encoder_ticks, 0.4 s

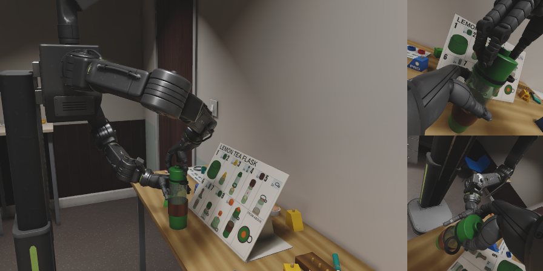R joints 80 65 -108 115 113 -57 -83, 348 -203 203, 1 -1 -100, -46 89 -1, 51, tips 11 7 104, 19 70 105, 4 71 105, -9 36 47, -18 35 43. L joints 18 7 -86 88 -52 -49 157, 349 -201 121, 25 -88 -41, -96 -27 -1, 77, tips 13 6 105, 20 -84 105, 6 -84 105, -8 -33 55, -18 -33 50. Torso joints 924. Base. Camera -9 -1190 586, 40 88 -24, 91 -41 2
2962,2792,819,3358,3335,1401,1106,51,11,7,104,19,70,105,4,71,105,-9,36,47,-18,35,43,2255,2122,1068,3054,1451,1488,3833,77,13,6,105,20,-84,105,6,-84,105,-8,-33,55,-18,-33,50,924,0,0,2048

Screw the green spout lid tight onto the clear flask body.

2959,2792,821,3356,3339,1404,1097,36,11,20,103,18,64,105,5,64,104,-9,35,47,-18,35,43,2252,2138,1069,3078,1455,1483,3825,77,13,6,104,20,-84,105,6,-85,105,-8,-34,56,-17,-33,50,924,0,0,2048
